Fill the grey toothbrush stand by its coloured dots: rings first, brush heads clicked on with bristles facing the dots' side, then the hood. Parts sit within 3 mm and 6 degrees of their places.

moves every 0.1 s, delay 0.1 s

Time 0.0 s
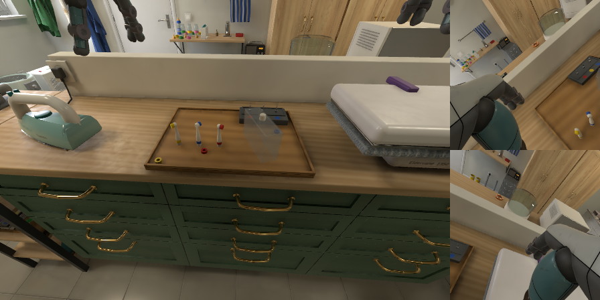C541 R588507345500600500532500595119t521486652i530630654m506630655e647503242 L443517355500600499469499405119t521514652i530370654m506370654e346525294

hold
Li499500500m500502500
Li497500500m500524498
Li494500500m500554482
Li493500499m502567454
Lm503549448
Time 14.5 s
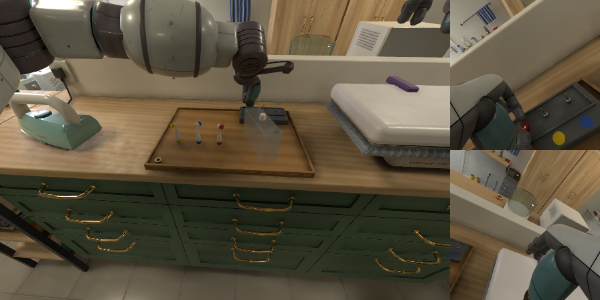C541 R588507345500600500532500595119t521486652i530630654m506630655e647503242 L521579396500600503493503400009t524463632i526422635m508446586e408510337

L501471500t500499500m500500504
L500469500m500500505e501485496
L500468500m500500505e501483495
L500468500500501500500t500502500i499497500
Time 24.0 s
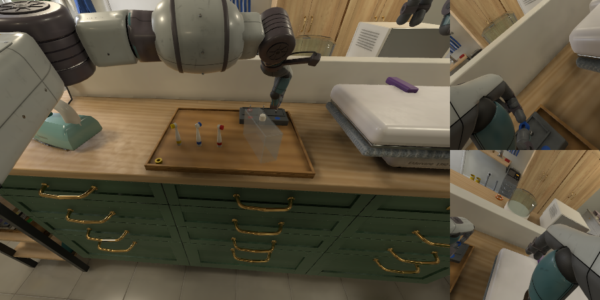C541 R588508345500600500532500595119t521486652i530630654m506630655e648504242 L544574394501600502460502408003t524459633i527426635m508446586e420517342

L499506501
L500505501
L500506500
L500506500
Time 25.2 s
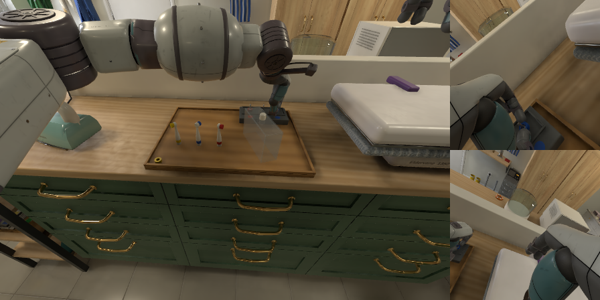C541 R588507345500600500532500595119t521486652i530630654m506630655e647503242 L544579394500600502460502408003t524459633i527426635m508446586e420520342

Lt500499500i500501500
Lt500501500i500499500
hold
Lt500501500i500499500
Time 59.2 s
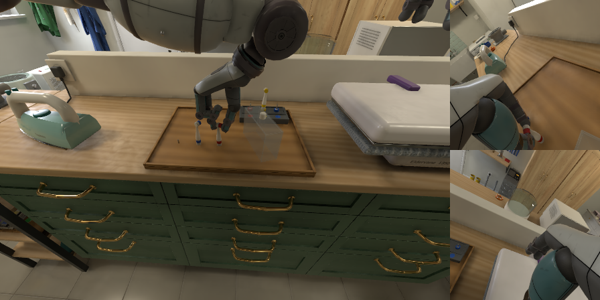C541 R588506345500600500532500595119t521486652i530630654m506630655e647503242 L495566352500600499595500470003t522461653i524429655m508446593e413488330

Lt502480494i503518493
Li503519493m500500496
Lm500500496
Lm500500496
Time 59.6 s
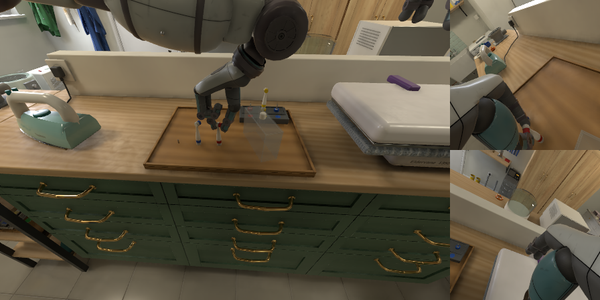C541 R588506345500600500532500595119t521486652i530630654m506630655e647503242 L495566352500600499595500470000t521459653i525429655m509447588e413488330

Lm500500496
hold
L500496500m500500496
L500488500e499492496
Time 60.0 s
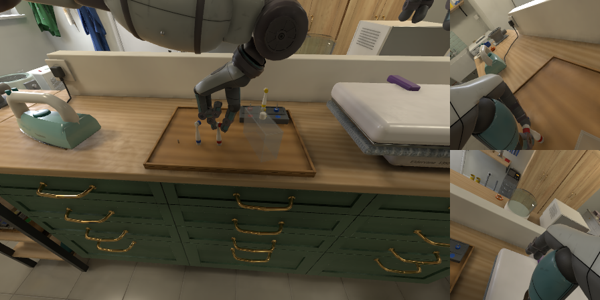C541 R588506345500600500532500595119t521486652i530630654m506630655e647503242 L495566352500600499595500470000t521459653i525430655m509446584e413488330

L502480504500502500500t503482494m500499497e499488494
L506476510501506500500
L512479519500515500500
L518483529500525500500m500498498
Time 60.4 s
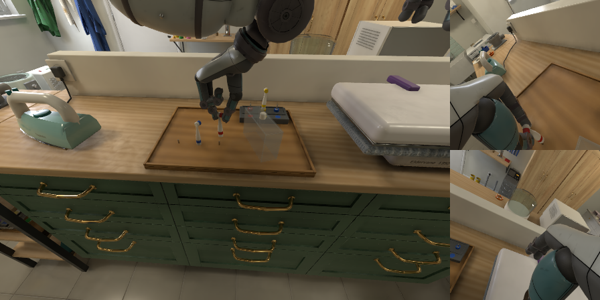C541 R588506345500600500532500595119t521486652i530630654m506630655e647503242 L497558355500600500593500464001t521459653i525430655m509445580e413485329

L523487538500533500500e500500500
L527489545501539499500e497502500
L529490548501542499500e494505501
L530491550501542498500
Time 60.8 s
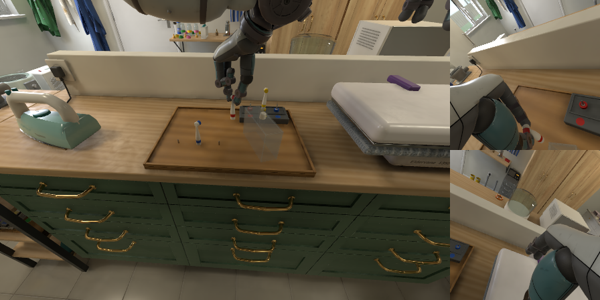C541 R588506345500600500532500595119t521486652i530630654m506630655e647503242 L506553370499600498567499426002t521459653i525430655m509444578e414484329

L529493548502541498500e489525509
L526496544502540498500e487530510
L521500538502532498500t504482494e491524508
L516503530501521498500
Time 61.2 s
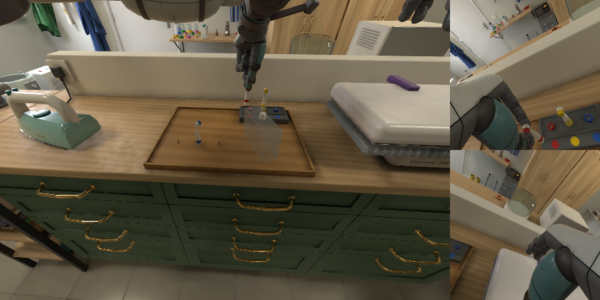C541 R588506345500600500532500595119t521486652i530630654m506630655e647503242 L516551386498600498524499403002t521459653i525430655m509444578e411492332

L512505519501510498500
L506504508501504499500
L502502502
hold
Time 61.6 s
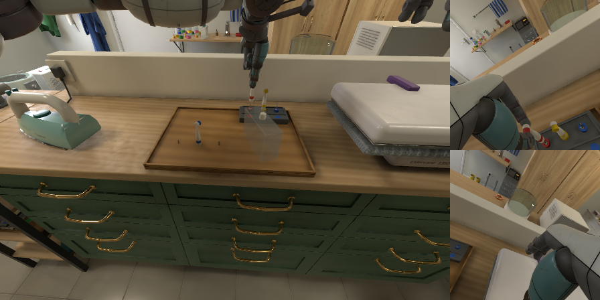C541 R588506345500600500532500595119t521486652i530630654m506630655e647503242 L521552395499600499505499400002t522459653i525429655m509444578e412497334

hold
hold
hold
L501502498503499500500
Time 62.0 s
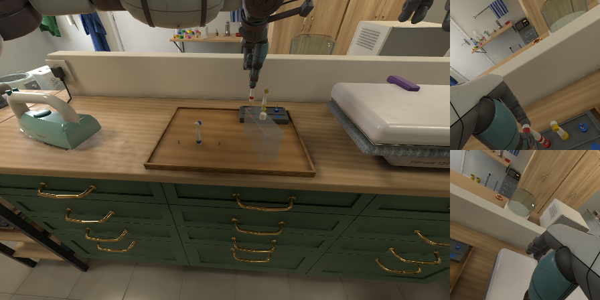C541 R588506345500600500532500595119t521486652i530630654m506630655e647503242 L521552395500600499505499400002t522459653i525429655m509444578e412497334

L501504497505498500500
L501505497505498500500
L500506498
L500506500
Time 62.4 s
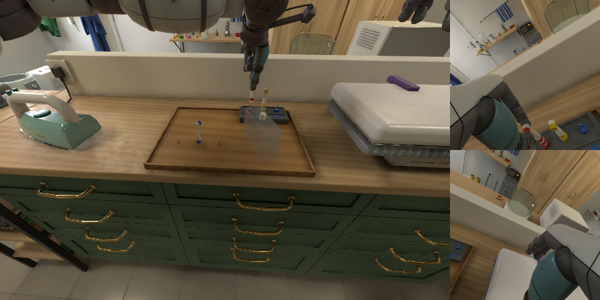C541 R588506345500600500532500595119t521486652i530630654m506630655e647503242 L521553395500600504506504400002t522459653i525429655m509444578e412497334

L500507500
L500506500
L500506500
L500506500
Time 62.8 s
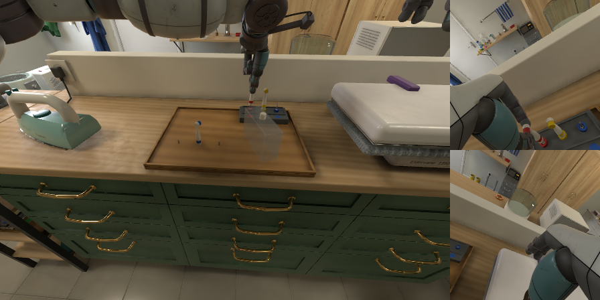C541 R588506345500600500532500595119t521486652i530630654m506630655e647503242 L521556394500600505507505400002t522459653i525430655m509444578e412498334

L500507500
L500508500t504482494i502518493e502499500
L500508501
L500506500
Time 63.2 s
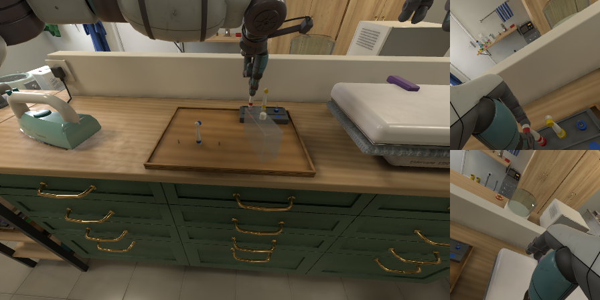C541 R588506345500600500532500595119t521486652i530630654m506630655e647503242 L521558394500600505507505400002t522459653i524430655m509444578e412498334

hold
L500500501
hold
hold
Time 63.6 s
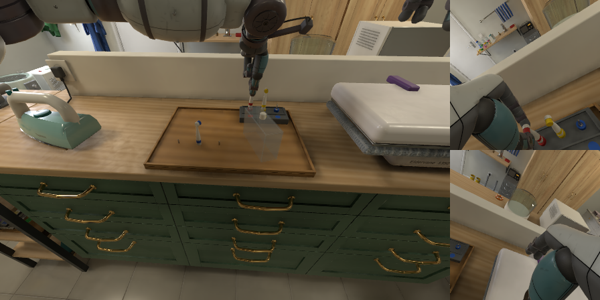C541 R588506345500600500532500595119t521486652i530630654m506630655e647503242 L522558394500600505507505400002t522459653i524430655m509444578e412498334

hold
hold
hold
L499501500500501500500
L498500500500502500500t503486496i502514495
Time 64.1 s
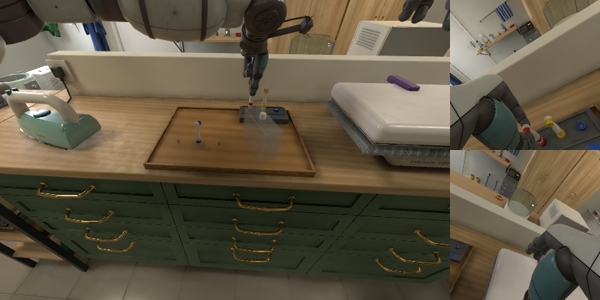C541 R588506345500600500532500595119t521486652i530630654m506630655e647503242 L522558395500600505507505400002t522459653i524430655m509444578e412498334

L498500500500502500500t501495499i501505499
Lt500501500i500499500
hold
Lt500501500
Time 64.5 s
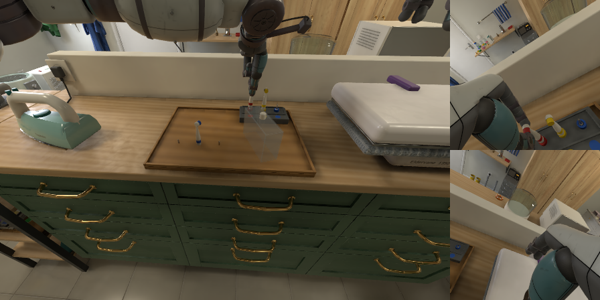C541 R588506345500600500532500595119t521486652i530630654m506630655e647503242 L521558394500600505504505400004t522460653i524428655m509444578e411498334

Li500499500
Lt500503500i499497500
Lt500504500i499496500
hold
Li500496500m500500502
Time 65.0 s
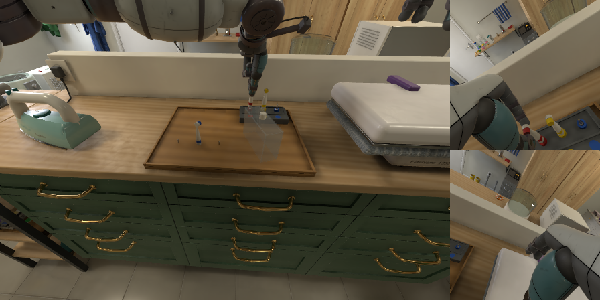C541 R588506345500600500532500595119t521486652i530630654m506630655e647503242 L521558394500600505505505400008t522463653i524425655m509444578e411498334

Lt499500500m500503506
L501499500500496500500t499503500i499494500m500502510
L503498500500491500500t500506500i499492500m500503508
L505498499500485500500t500510500i499490499m500500507
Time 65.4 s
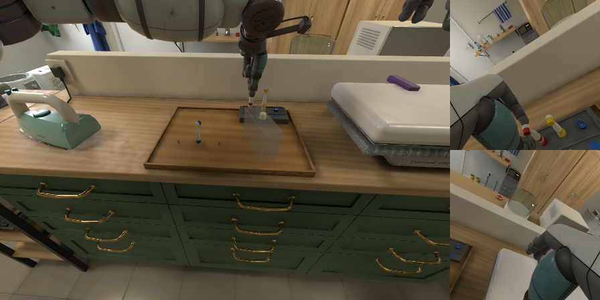C541 R588506345500600500532500595119t521486652i530630654m506630655e647503242 L521558394500600505506505400011t522465653i524421655m509446584e411498334

L508499499500480501500t500511500i498489499m500499505e530491504
L509501499500475501500t500512500i499489500m500500503e537491505
L510503499500474501500t500512500i499489500m500499502e538494505
L508507499500476501500t500507500i500492500e536498505
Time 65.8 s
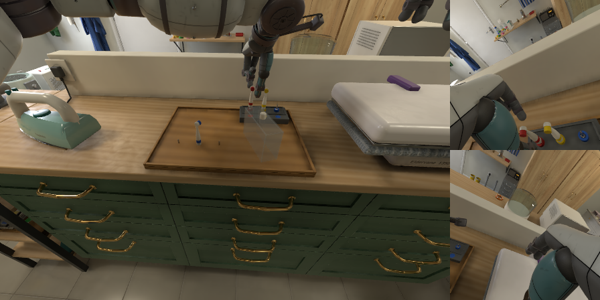C541 R588506345500600500532500595119t521486652i530630654m506630655e647503242 L523557394499600505527505404027t521475653i522409654m509446591e422495336

L506509499500479501500
L504510500500485500500m500500501
L503510500500492500500
L501510500
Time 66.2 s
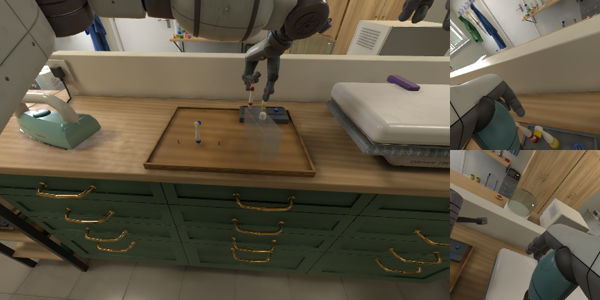C541 R588506345500600500532500595119t521486652i530630654m506630655e647503242 L526560394497600504558505419041t521484653i522400654m509446593e433496337

L500509499
L500510500
L499513501
L499516502
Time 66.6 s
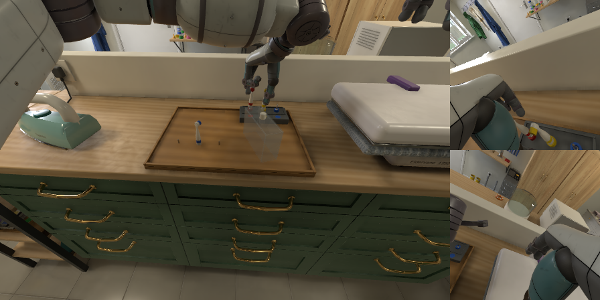C541 R588506345500600500532500595119t521486652i530630654m506630655e647503242 L526563394497600504560505420041t521484653i522400654m509446591e434498338

L499518503
L499521503499500500500m500499505e500506502
L500520502
L500520501
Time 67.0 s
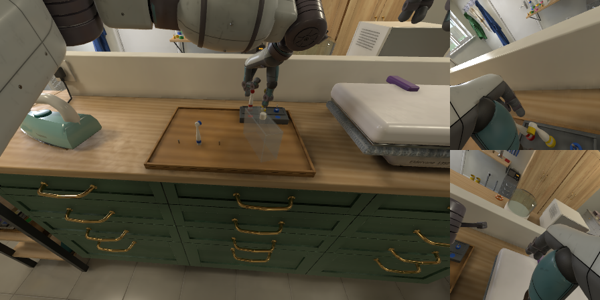C541 R588506345500600500532500595119t521486652i530630654m506630655e648503242 L526565395496600505560506420041t521484653i522400654m509446588e435499339

Lm499500508
Lm499500509
Lm499499510
Lm500499511
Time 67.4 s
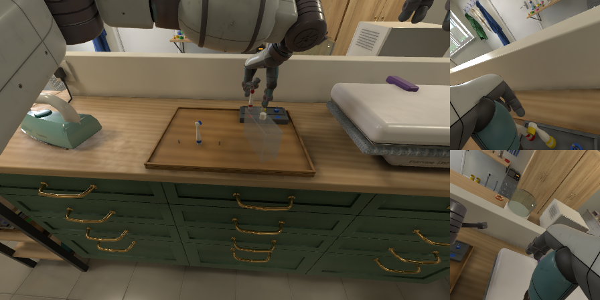C541 R588506345500600500532500595119t521486652i530630654m506630655e648503243 L526565395496600505560507420041t521484653i522400654m508446588e435499339

L501513500
L502502499m500498510
L502491499m499498510
L501482500e497490496
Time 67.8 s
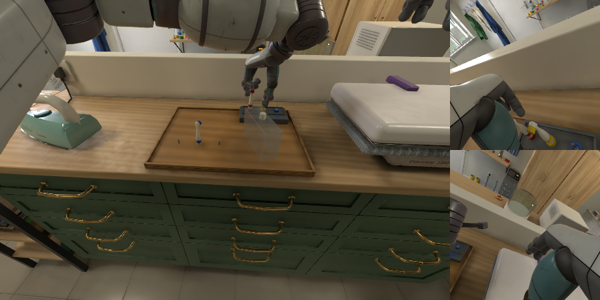C541 R588506345500600500532500595119t521486652i530630654m506630655e647503242 L526564394496600504560506420041t521484653i522400654m509446593e435498339

L496473497500502499500t500496500i500504500m500501498e491486494
L488469490500505499500t500493500i500507500m501501494e481484492
L477475481500513499500t500490500i500510500e461488490
L467485475499523499500t500489500i501511500e438494486
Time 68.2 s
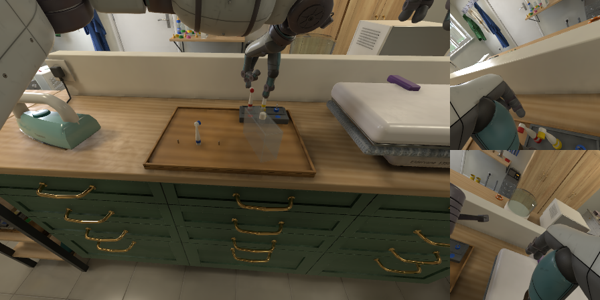C541 R588506345500600500532500595119t521486652i530630654m506630655e647503242 L524555392496600504558505418037t521481653i522403654m508445596e431494336

L459495470498529499500t500490500i501511500
L456499467498530499500t500491500i500504500e420520483
L455500466498528500500t500498500i500504500e423530482
L456502466498527500500t500498500i500503500e426539480
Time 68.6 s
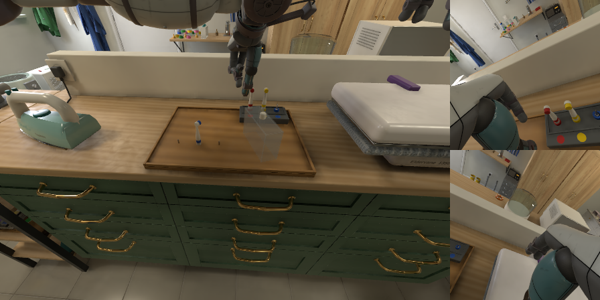C541 R588506345500600500532500595119t521486652i530630654m506630655e647503242 L512551383498600504531504405020t521470653i523414654m509445593e404495330

L456503466498527500500i500502500m500500499e429539474
L456503466498528500500t501495499i501505499m500500497
L456504467498528500500t500498500i500501500m499500500
L459504469497528500500t500498500i500501500m499500500
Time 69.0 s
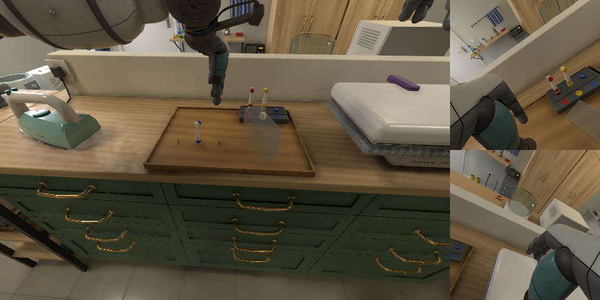C541 R588506345500600500532500595119t521486652i530630654m506630655e647503242 L493552367499600503488503401015t521467653i523418654m509445592e376509320

L465507473497523500500t500501501i500498501m500500501
L474509480498515500500t500499500i500501500
L485509488499507500500t500501500i500499500
hold
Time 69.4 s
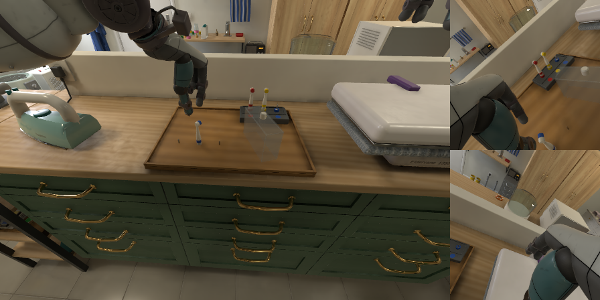C541 R588506345500600500532500595119t521486652i530630654m506630655e648503242 L479554356500600501458501409014t522466653i523418655m509445592e357519306

hold
L500501501
hold
hold
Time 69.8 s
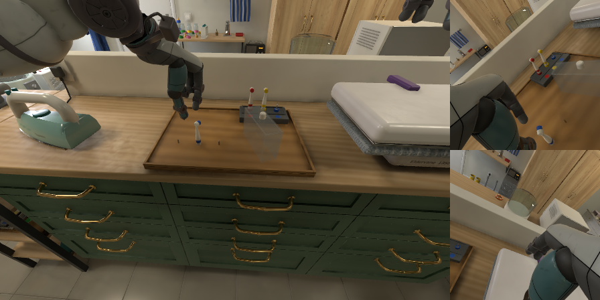C541 R588506345500600500532500595119t521486652i530630654m506630655e647503242 L477555355500600501456500410015t522466653i523417655m509445592e354520304

L500500500
L504503501500501500500
L510509502500502500500e504498505
L512516502499503500500e506500507
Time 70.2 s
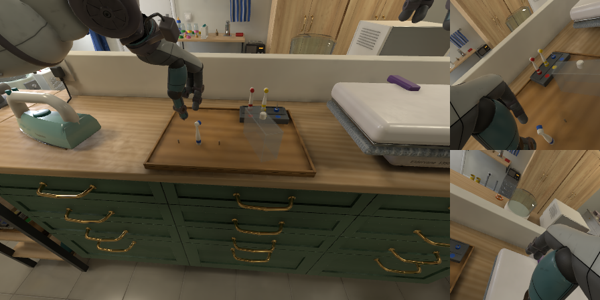C541 R588506345500600500532500595119t521486652i530630654m506630655e647503242 L477556355500600500456500410015t522466653i523417655m509445592e355520304

L509518501e503503505
L505519501e502504503
L501518500
L500513500t500497500i500502500
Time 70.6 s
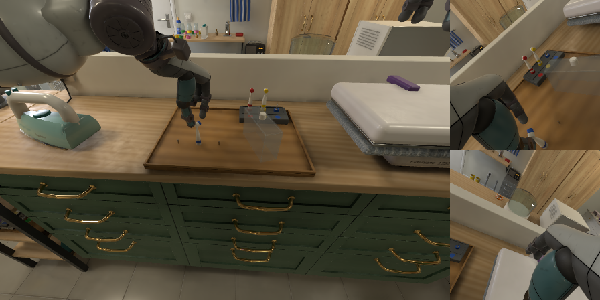C541 R588506345500600500532500595119t521486652i530630654m506630655e647503242 L481563355500600499454499411015t522466653i523417655m509445592e356521306

R500500500 Lt500495500i500504500
hold
Lt500496500i500504500
Lt500496500i501504500
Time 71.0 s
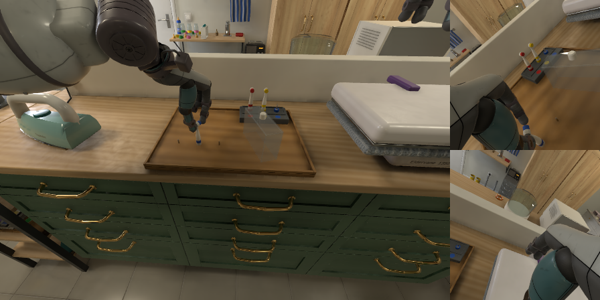C541 R588506345500600500532500595119t521486652i530630654m506630655e647503242 L481566355500600500454499411009t522462653i523420655m509445592e356522306

Lt500496500
Lt499496500i500504500
Lt500496500i500504500
Lt500501500i500499500
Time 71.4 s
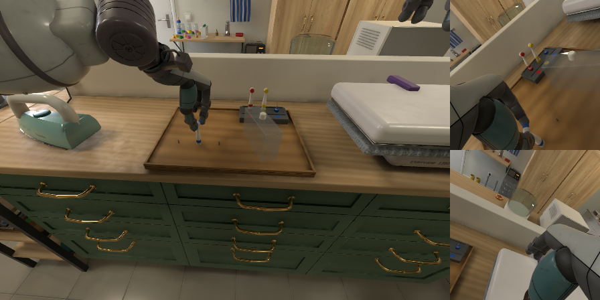C541 R588506345500600500532500595119t521486652i530630654m506630655e647503242 L481566355500600500454499411003t522458653i524424655m509445592e356522306

Lt501496499i501503499m500500499
L500501500t501492497i501507497m500500496
Lt501489497i501511497
L500500500500492500500t501490497m500500496
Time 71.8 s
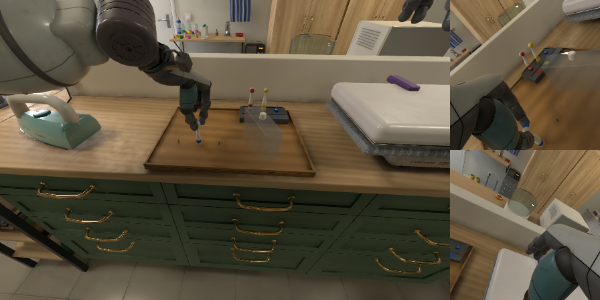C541 R588506345500600500532500595119t521486652i530630654m506630655e647503242 L481566355500600499454499411001t522457653i524426654m509445590e356522306

L499499500500476500500m500500496
L499499500500464500500t501490497m500500496e523486520
L499499500500459500500m500500496
L499500499500458501500m500500496e536480527
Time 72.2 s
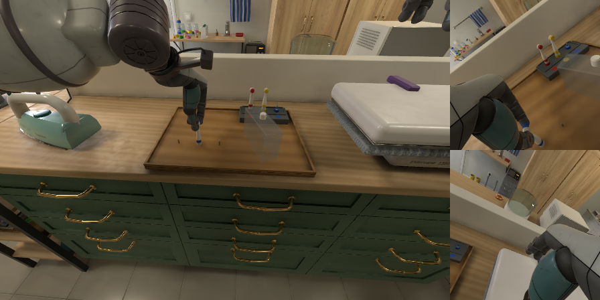C541 R588506345500600500532500595119t521486652i530630654m506630655e647503242 L481566355501600499479499402001t522457653i524426654m509445586e361520310

L499500499500457501500
L499499499500457502500m500500496
L499500499500458502500e542484526
L499500498500458502500e540472519
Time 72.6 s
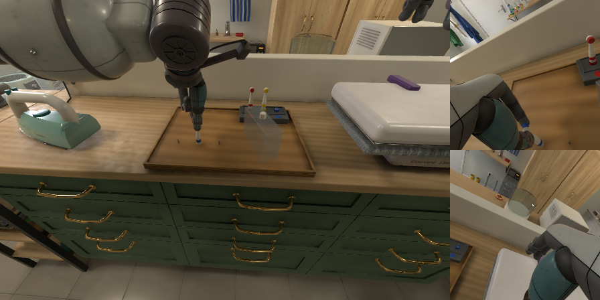C541 R588506345500600500532500595119t521486652i530630654m506630655e647503242 L480565355501600500544499410001t522457653i524426654m509445581e374513321

L499500498500458501500m500499498e538469514
L500499497499458501500e537464509
L500500498499458502500e537462506
L500500498499466502500e531469503
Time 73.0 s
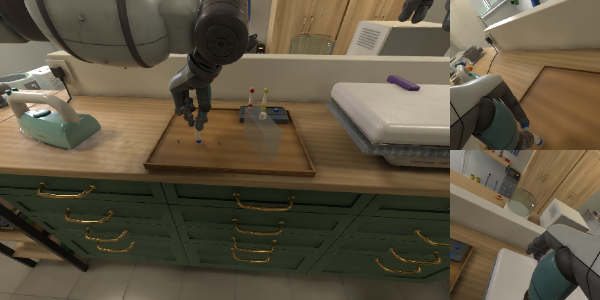C541 R588506345500600500532500595119t521486652i530630654m506630655e647503242 L479566354501600500586499448001t521457653i524426654m509444578e389503326

L500500499500482501500
L500501500t501495499i501505499
Lt501500500i500501500
L500501500499500500500t500501500i500499500
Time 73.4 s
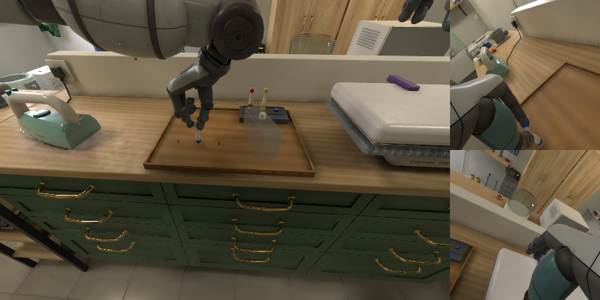C541 R588506345500600500532500595119t521486652i530630654m506630655e647503242 L479566354500600500595500469002t521457653i524426655m509444578e396495327

hold
Lt500501500i500499500
Li500499500
Lt500505500i499495500m500500501
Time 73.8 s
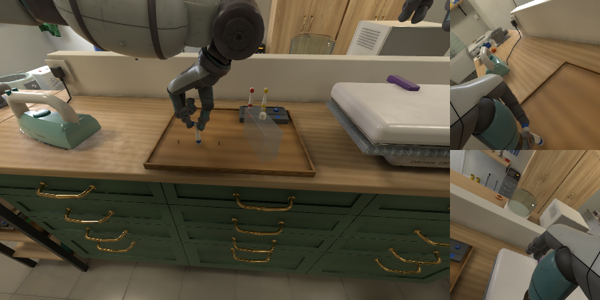C541 R588506345500600500532500595119t521486652i530630654m506630655e647503242 L479566354500600499595500469004t521459653i524424655m509444578e396495327

Lt500508500i499493500m500500502
Lt500507500m500502509
Lt500504500i500497500m500501506
Lm500501509
